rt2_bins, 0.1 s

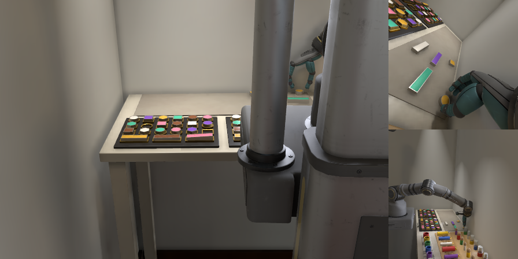R 570 -7 35, 0 0 -100, 21 98 0, 32, tips 13 17 105, 17 61 106, 3 62 106. Base. Camera -618 224 430, 91 7 -42, 7 -100 -2

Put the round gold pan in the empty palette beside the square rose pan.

0 128 128 126 128 128 128 190 128 129 128 128 127 128 128 127 128 128 128 128
